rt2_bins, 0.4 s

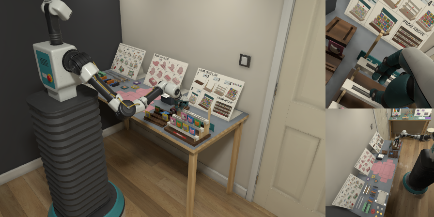R 519 -451 962, 7 15 -99, 100 -5 7, 14, tips 15 32 125, 23 61 125, 7 62 126, -10 40 65, -22 40 58. Base. Camera -745 -1406 1798, 67 58 -47, 66 -76 0

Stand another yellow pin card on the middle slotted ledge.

0 133 193 107 126 130 134 216 128 128 128 128 128 128 128 128 128 128 128 128 128 128 129 128 128 128
